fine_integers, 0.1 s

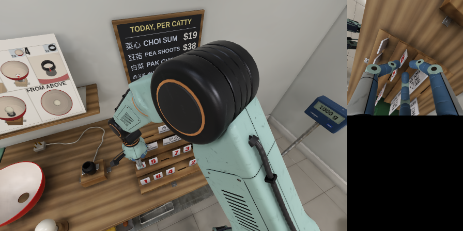R 372 289 913, 0 -1 -100, 98 20 -1, 23, tips 0 -20 147, 17 9 147, -17 10 146. Base. Head -10 48. Camera 49 196 1535, 66 -12 -74, -18 -98 0
37223,28938,91253,19848,24301,-168,2343,0,-2031,14675,1652,943,14662,-1689,1036,14627,0,0,0,-1809,8401

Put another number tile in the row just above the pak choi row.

37223,28914,90812,19845,24305,-156,2244,0,-1780,14677,1468,847,14668,-1541,893,14625,1,-1,0,-1809,8424
